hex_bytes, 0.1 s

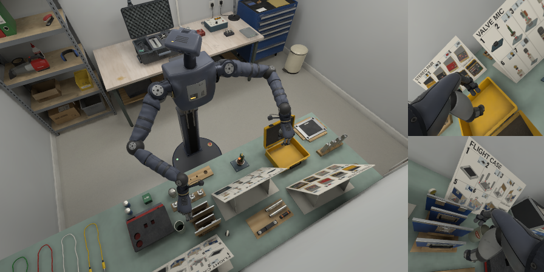R -115 1201 314, 2 100 -2, 10 -2 -100, 70, tips 15 4 124, 24 89 125, 6 89 125, -10 40 66, -21 39 60. L 484 1140 740, 0 100 0, -29 0 96, 30, tips 15 -24 124, 23 -69 125, 6 -69 125, -10 -40 66, -21 -39 60. Base. Camera 2153, -2 82 57, 100 3 0

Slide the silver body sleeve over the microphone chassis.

7278D982180080080046A800800800800800800800800800800800800800800800800800800800800800AF5800800800800800800800800800800800800800800800800800800
